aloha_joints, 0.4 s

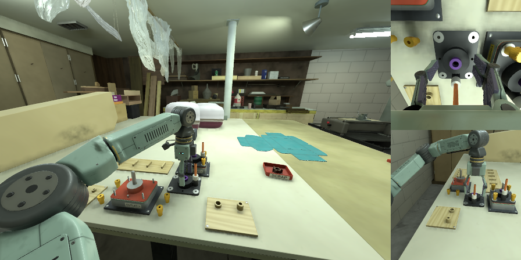R joints -32 119 76 89 61 103 -124, 686 -166 49, 0 0 -100, 86 -50 0, 76. Torso joints 600. Base. Camera 243 -35 377, 89 -36 -28, -37 -93 0
[-0.552, 2.073, 1.326, 1.558, 1.058, 1.795, -2.172, 0.63, 0.600, 0.000, 0.000, 0.000]

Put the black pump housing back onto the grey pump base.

[-0.562, 2.054, 1.341, 1.592, 1.072, 1.766, -2.181, 0.63, 0.600, 0.000, 0.000, 0.000]
